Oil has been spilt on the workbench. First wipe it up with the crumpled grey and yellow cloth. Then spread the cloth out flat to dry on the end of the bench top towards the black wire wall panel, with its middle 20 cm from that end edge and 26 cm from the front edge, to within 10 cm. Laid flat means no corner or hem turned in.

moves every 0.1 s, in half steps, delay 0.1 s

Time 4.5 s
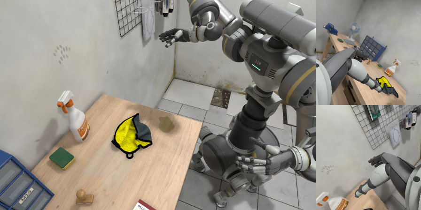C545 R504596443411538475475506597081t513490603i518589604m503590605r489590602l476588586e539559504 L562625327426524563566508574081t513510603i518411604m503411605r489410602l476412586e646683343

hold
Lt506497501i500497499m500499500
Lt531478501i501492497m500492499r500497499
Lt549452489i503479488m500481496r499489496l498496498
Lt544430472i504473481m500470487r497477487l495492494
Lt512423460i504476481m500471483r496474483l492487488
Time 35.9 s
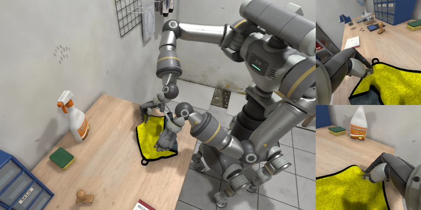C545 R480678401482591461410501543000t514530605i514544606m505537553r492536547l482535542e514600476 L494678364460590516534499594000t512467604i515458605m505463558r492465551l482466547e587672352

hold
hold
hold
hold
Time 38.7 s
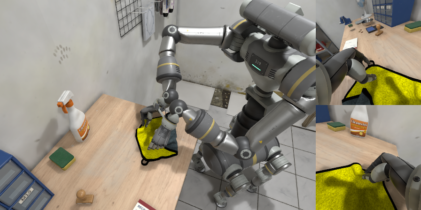C545 R480686401482591462410500543000t514531605i514544606m505537553r492536547l482535542e514605474 L489677367460591513532501595022t512484604i514436606m505463562r492466555l482466548e582670356

R500510500e499500493 L493532501
R500506500 L496542501t500499501i499501500
L499546501
L500544500t501499500
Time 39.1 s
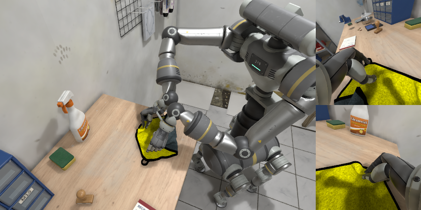C545 R480689401482591462410500543000t514531605i514544606m505537553r492536547l482535542e513606473 L487684367460591513532501595023t512486604i513436605m505463563r492466555l482466549e583670356

L501530501
hold
L500502500
hold
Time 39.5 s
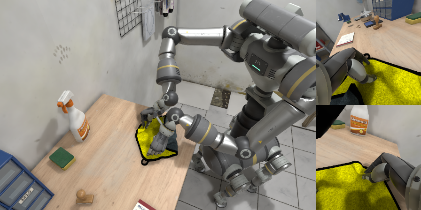C545 R480689401482591462410500543000t514531605i514544606m505537553r492536547l482535542e514606472 L487690367460591513532501595022t513484604i512437605m505463563r492466555l482466549e584672357

hold
L500502500
L500504500
L500504500
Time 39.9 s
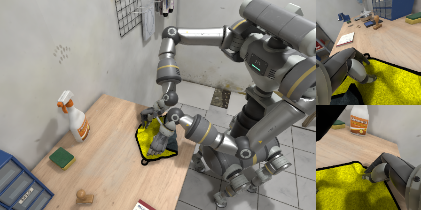C545 R480689401482591462410500543000t514531605i514544606m505537553r492536547l482535542e514606472 L487690367460591513532501595022t513485604i512437605m505463563r492466555l482466549e585672357

L500504500
L500504500
L500506500t500499501i500503500l501501501
Lt500496501i500506500
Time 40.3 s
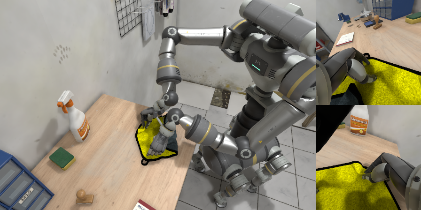C545 R480689401482591462410500543000t514531605i514544606m505537553r492536547l482535542e514606472 L487691367460591513532501595022t513485604i512437605m505463563r492466555l482466549e585672357

Lt500496500
Lt500495500i500506500
Lt499494500i500506500
Lt499495500i500507500
